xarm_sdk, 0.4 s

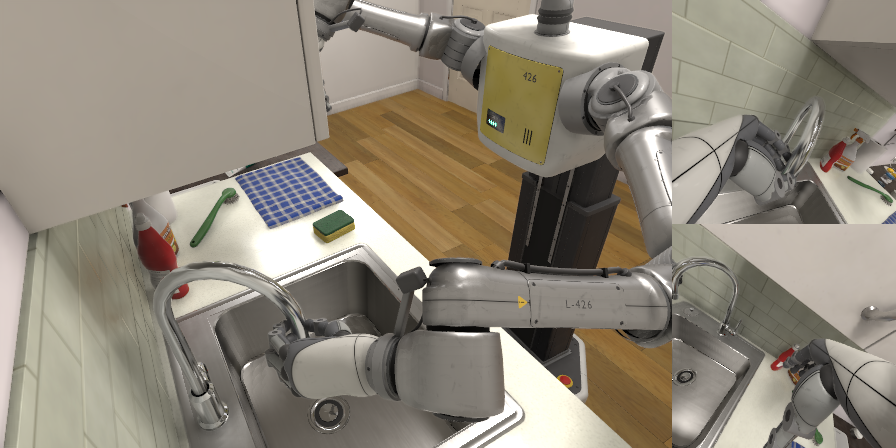R 606 -66 371, 0 0 -100, 100 0 0, 104, tips 9 -10 133, 25 112 135, 7 113 135, -11 113 131. L 768 339 255, -4 -87 -49, -100 5 0, 14, tips 17 -38 133, 27 -70 135, 7 -67 136, -11 -63 131. Camera 840 721 705, -27 -76 -60, -91 40 -10
right.set_servo_cartesian([606.3, -65.6, 371.5, -179.8, 0.1, 90.0])
right.set_gripper_position(850)
right.move_thumb(8.8, -9.9, 133.1)
right.move_index(24.9, 112.2, 134.9)
right.move_middle(6.5, 112.7, 135.4)
right.move_ring(-11.4, 113.1, 131.4)
left.set_servo_cartesian([768.4, 339.2, 254.8, 179.6, -60.8, -92.3])
left.set_gripper_position(113)
left.move_thumb(16.7, -38.4, 132.9)
left.move_index(26.7, -69.6, 135.1)
left.move_middle(7.1, -67.1, 135.6)
left.move_ring(-11.1, -63.4, 131.4)

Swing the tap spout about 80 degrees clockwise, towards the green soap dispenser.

right.set_servo_cartesian([605.5, -66.4, 371.9, -179.9, 0.0, 90.0])
left.set_servo_cartesian([775.6, 347.2, 255.4, 180.1, -61.2, -95.5])
left.set_gripper_position(4)
left.move_thumb(20.6, -74.3, 114.9)
left.move_index(22.5, -46.7, 125.8)
left.move_middle(6.0, -53.0, 129.2)
